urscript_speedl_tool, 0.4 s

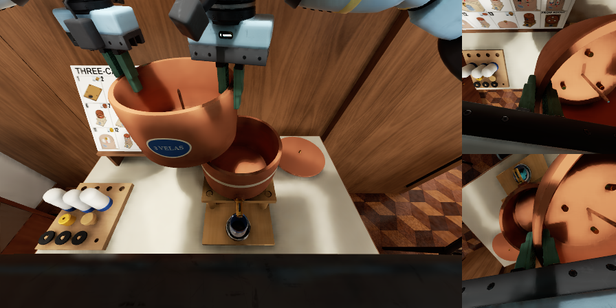R 1 163 264, 1 100 0, -97 1 24, 12. L -213 163 324, 1 100 -1, 97 -1 -24, 12. Base. Head 0 51. Camera 557, 0 78 63, 100 0 0

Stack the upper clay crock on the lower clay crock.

speedl(in_tool([-0.069, -0.175, 0.014, 0.00, 0.01, -0.04]), a=5) # right
rq_move(255) # right
speedl(in_tool([0.061, 0.176, 0.013, 0.00, -0.01, -0.03]), a=5) # left
rq_move(255) # left
set_base([0.000, 0.000, 0.000])
set_head([0.00, 0.00])
